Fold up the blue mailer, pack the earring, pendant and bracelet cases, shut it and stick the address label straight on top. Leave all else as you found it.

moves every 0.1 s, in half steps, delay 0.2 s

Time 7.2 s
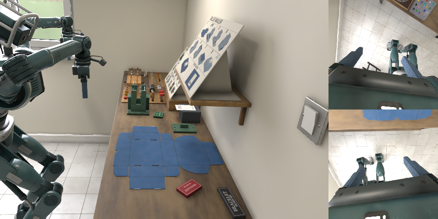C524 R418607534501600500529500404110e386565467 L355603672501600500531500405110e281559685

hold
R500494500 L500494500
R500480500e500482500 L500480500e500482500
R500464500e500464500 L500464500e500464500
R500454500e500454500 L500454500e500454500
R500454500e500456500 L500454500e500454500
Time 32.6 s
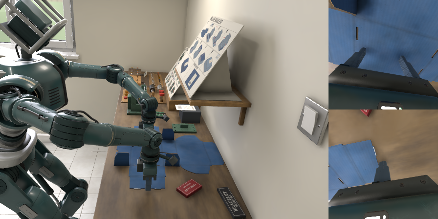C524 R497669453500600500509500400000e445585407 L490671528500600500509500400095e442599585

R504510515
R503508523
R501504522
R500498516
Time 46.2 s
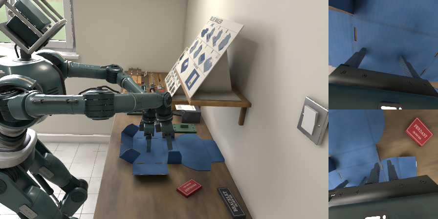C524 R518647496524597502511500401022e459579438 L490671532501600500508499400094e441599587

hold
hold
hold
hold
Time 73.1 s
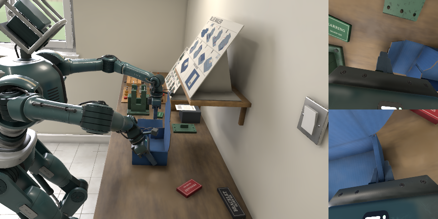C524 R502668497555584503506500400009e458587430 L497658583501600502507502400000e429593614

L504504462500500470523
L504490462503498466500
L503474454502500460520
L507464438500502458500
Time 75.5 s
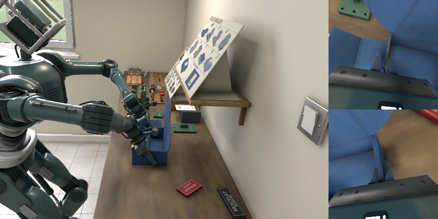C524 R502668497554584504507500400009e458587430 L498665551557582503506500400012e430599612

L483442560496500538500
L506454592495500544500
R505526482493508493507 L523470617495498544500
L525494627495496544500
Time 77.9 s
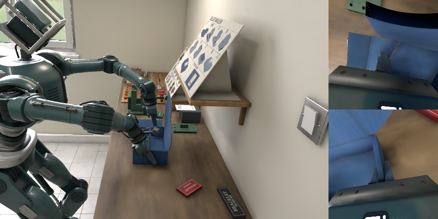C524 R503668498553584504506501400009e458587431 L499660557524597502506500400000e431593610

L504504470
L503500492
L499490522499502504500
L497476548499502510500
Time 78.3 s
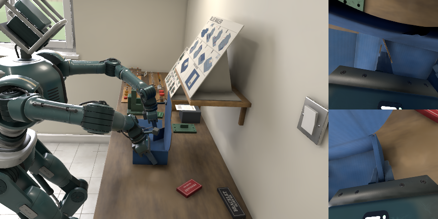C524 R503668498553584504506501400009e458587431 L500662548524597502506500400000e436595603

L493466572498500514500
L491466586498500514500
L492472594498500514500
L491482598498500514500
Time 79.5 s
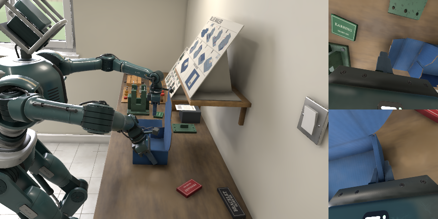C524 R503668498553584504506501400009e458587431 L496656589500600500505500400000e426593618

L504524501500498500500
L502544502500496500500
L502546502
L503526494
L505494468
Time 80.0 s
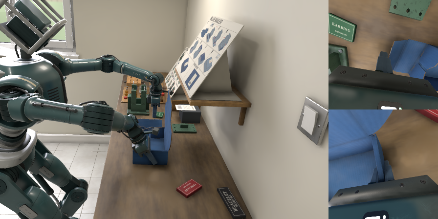C524 R503668498553584504506501400009e458587431 L496661589500600500507500400000e426595617

L506470448500500498510e512478486
L508476449501500490500
L506500462503500482521
L504502470502500476500
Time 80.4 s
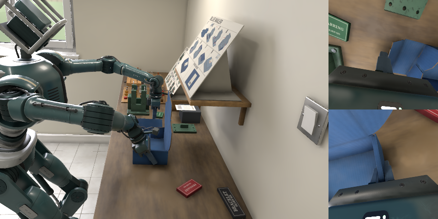C524 R503668498553584504506501400009e458587431 L496660584501600500507500400002e428594615

L503490466502500470520
L504474462503500466500
L504464462503500468500
L504476474501500480500
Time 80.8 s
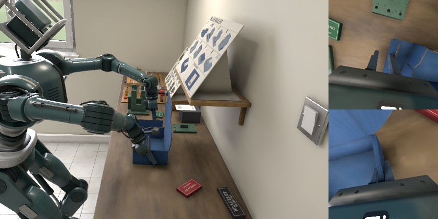C524 R503668498553584504506501400009e458587431 L497658576518598502507500400032e426592618

L504492488
hold
hold
hold
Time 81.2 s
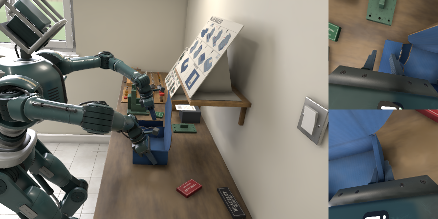C524 R503668498553584505506501400009e458587431 L497653570534594503507500400038e424590621

L504492476500500486514
L507484453502500472517
L506490444504500470500
L506502444504500474500
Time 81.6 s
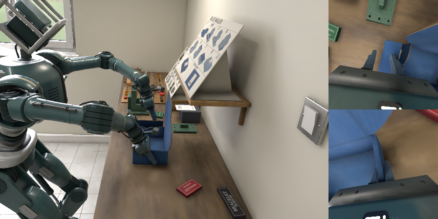C524 R503668498553584504506501400009e458587430 L497652569538593503507500400043e423590621

L506516448501500480500
L505524450500500488488
L506530458
L505532468500500500480
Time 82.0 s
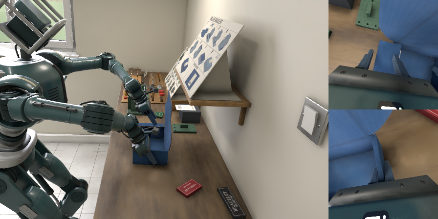C524 R503668498553584504506501400009e458587431 L498651557555583504508500400055e426591617

L503544478500502502500
L502560488497504504482
L502574500
L501586506495502509488
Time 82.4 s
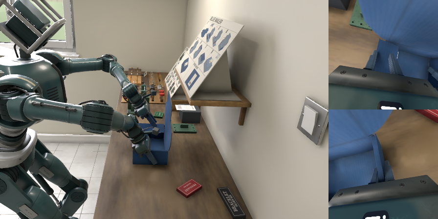C524 R503668498553584504506501400009e458587431 L498652551560580506508502400032e430592613

L503592509
R508508501500500502500 L508508501500500502500
hold
L509510495497502504507
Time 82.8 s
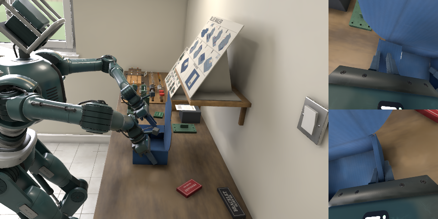C524 R503668498553584504506501400009e458587431 L498653551562578506508501400018e429594613

hold
hold
hold
hold
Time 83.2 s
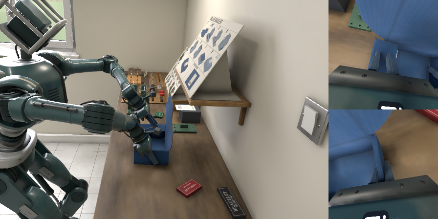C524 R504668498552585504506500400009e458587431 L499652550562578506508502400019e430593612

R498516498 L497498510497500508513
R498522498 L494490515494500513527
R498524498 L497488518
L502496516497500504523
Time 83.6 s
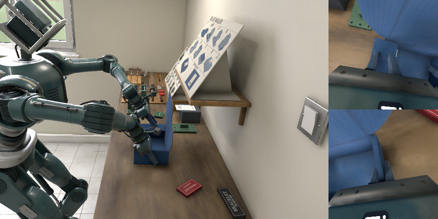C524 R504668498552585504506500400009e458587431 L498652552559581505508501400032e430593613

L502504516490500500500
L502508516480500499514
L500514512472500498500
L501514508468500497500
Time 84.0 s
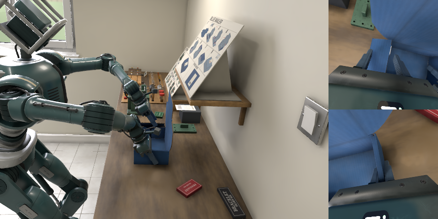C524 R504668498552585504506501400009e458587431 L498651555557582500508495400064e427592617

L501514504472500498500
L502508498480500499488
L504506486
L504504476498500500479
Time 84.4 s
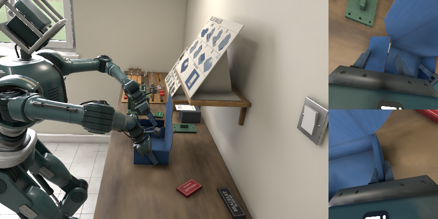C524 R504668498552585504506501400009e458587431 L498653557558580483507474404069e420596624

L504504470
L505506468500502502494
L504512470498502502500
L504516474
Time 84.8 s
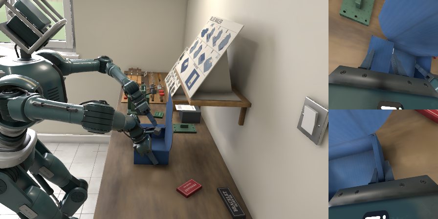C524 R504668498552585504506501400009e458587431 L498652553559579483508473404045e421597623

hold
hold
hold
L502520498506502503486
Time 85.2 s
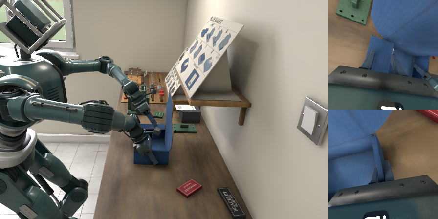C524 R504668498552585504506501400009e458587431 L498651550559579483508474404045e423597621

L501520508516502504477
L500520512525502506500
L501516508531502507500
L502512502532502505500
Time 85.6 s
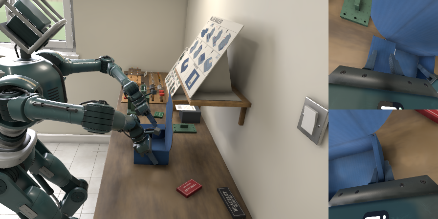C524 R504668498552585504506501400009e458587431 L498652552558581490508483402030e424596620

L502510502528500504514
L500510510
L500512516506500503526
L500512514
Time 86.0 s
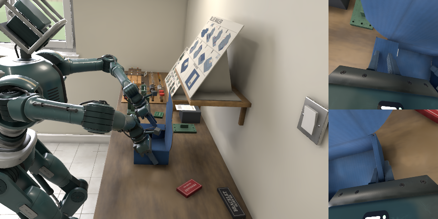C524 R504668498552585504506501400009e458587431 L498652553557582508508504400028e429593614

L500512514500500502523
L500512514
L500514514496502501517
L500516512490502502500
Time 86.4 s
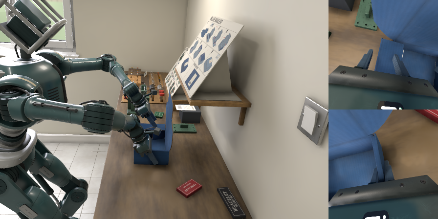C524 R504668498552585504506501400009e458587431 L498652557557582508508504400062e428592615

L500518510482500501500
L501522508474500500500
L501524506468500499500
L502526502464500499500
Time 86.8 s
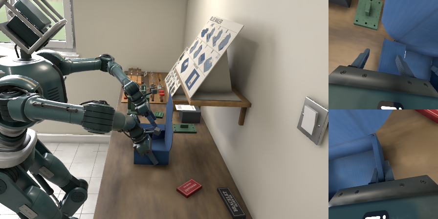C524 R504668498552585504506501400009e458587431 L498653559558582498507493401074e424594620

L502526500464498499500
L502520502478498501500
hold
L502512502502500502500
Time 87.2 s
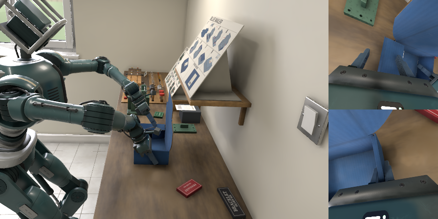C524 R504668498552585504506501400009e458587431 L498656559559577476506466406075e416599627

hold
hold
L503512494496500501488
L502510484490500500481
L503508478488500500500
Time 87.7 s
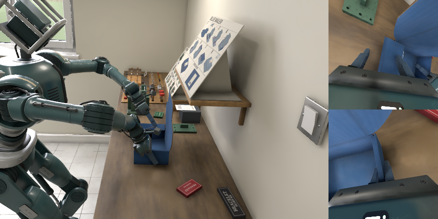C524 R504668498552585504506501400009e458587431 L498656558559576474506464407074e415600628

L503508478491500503488
L504506472
L505502464504500503497e525494480
L506498462512500502500
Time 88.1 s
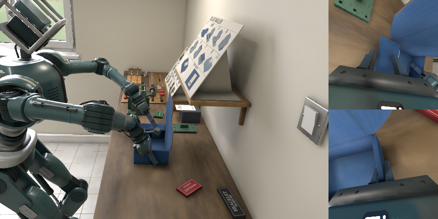C524 R504668498552585504506501400009e458587431 L498655555560573468506456410050e415601628

L505494466516500500496
L503500480526500502500
L503506496534500503500
L502506500524500504500
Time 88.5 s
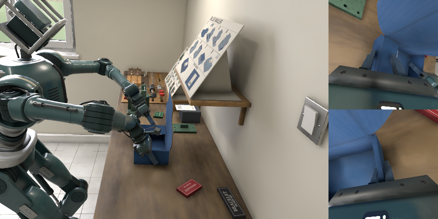C524 R504668498552585504506501400009e458587431 L498655548559576473507462408044e421600623

hold
hold
hold
L501510506516502502495
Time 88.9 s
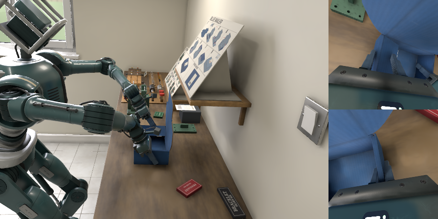C524 R504668498552585504506501400009e458587431 L498655548558580486508477403044e425598618

L502516510530502502486
L502520510532500503500
L500522510526500502490
L500528510514500502490
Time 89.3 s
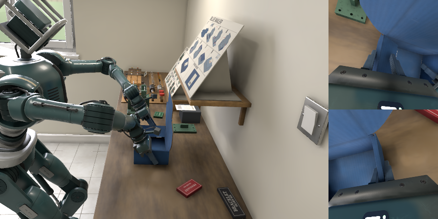C524 R504668498552585504506501400009e458587431 L498657549557582494507488401035e428597616

L500532510504500503490
L500532510502498502490
L500534510
L500534512502498502500
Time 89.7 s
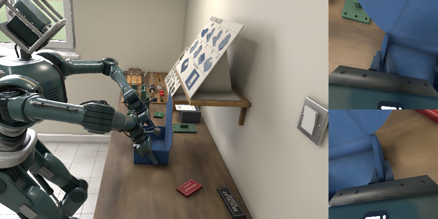C524 R504668498552585504506501400009e458587431 L498661551557582503507499400017e430597612

L500534512
hold
hold
L499518508503498505510
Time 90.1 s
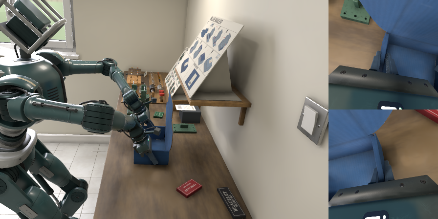C524 R504668498552585504506501400009e458587432 L499661551558581502506498400016e429598613

L499508504503498505506
L502508500
L504514499
L502526500
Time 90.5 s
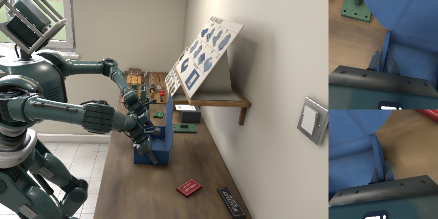C524 R504668498552585504506501400009e458587431 L498663551557582503507499400022e429598613

L502530500502500502490
L501520504
L502518510502498502491
L500518512502498502492
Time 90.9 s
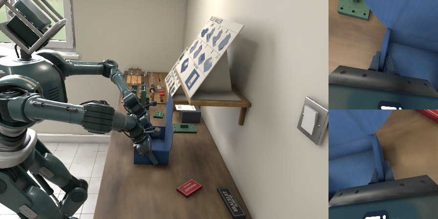C524 R504668498552585504506501400009e458587431 L498665550557582503507499400018e430599612

L500518510502498502493
L501520508
L501520506
hold
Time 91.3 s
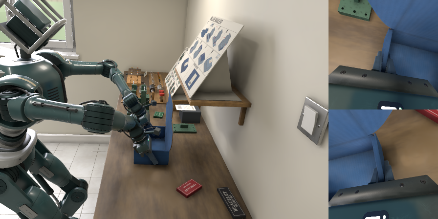C524 R504668498552585504506501400009e458587432 L498665551557582502506498400009e429600613

L501518506502498502497
hold
hold
L501530504
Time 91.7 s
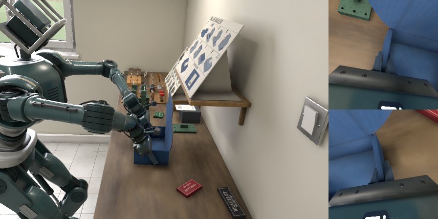C524 R504668498552585504506501400009e458587432 L498666551557582502506499400009e429600613

L501542504
L501554504
L501558506502496502500
L501548506502496502504
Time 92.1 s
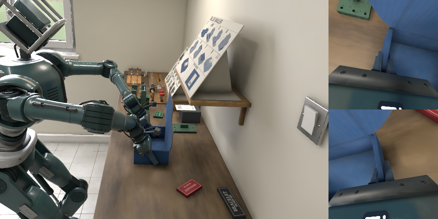C524 R504668498552585504506501400009e458587432 L498667551557582502506499400010e429600613

L501546506
hold
hold
hold
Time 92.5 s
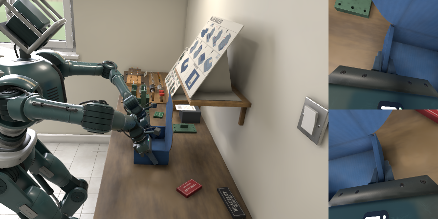C524 R504668498552585504506501400009e458587432 L498668551557582503506499400009e429601612

hold
hold
R500514500 L501522504
R496506499 L497506506
R479504507 L480502513
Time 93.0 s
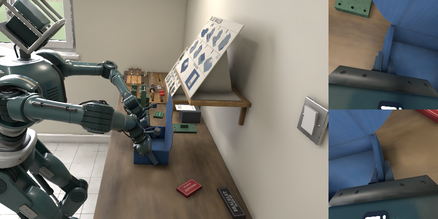C524 R503668498552585504506501400009e458587432 L498668551557582503506499400009e430601612

R459504514 L461500520
R451504519 L454500523
R453504517500500498512 L456502522502498500513
R470506510 L474502514
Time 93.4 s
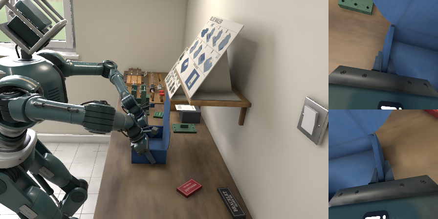C524 R500668500552585504506500400009e458587432 L494668553556582503506499400009e427601615

L489502506
hold
R498502498500500500504 L498500500500500500504
R494482497 L494480499
